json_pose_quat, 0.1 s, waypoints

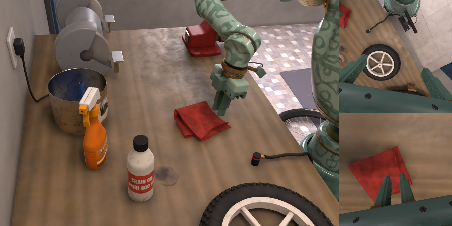R 349 -344 73, 15 -9 -98, 52 85 0, 16. L 412 -4 431, 0 0 -100, 0 100 0, 110. Camera 1119 -65 723, -66 -38 -64, -54 84 5
{"right": {"position": [0.349, -0.344, 0.073], "rotation": [0.083, 0.268, 0.959, -0.025], "gripper": 0.016}, "left": {"position": [0.412, -0.004, 0.431], "rotation": [0.001, 0.000, -1.000, 0.000], "gripper": 0.110}}

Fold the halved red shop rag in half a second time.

{"right": {"position": [0.348, -0.345, 0.072], "rotation": [0.078, 0.269, 0.960, -0.024]}, "left": {"position": [0.412, -0.004, 0.432]}}
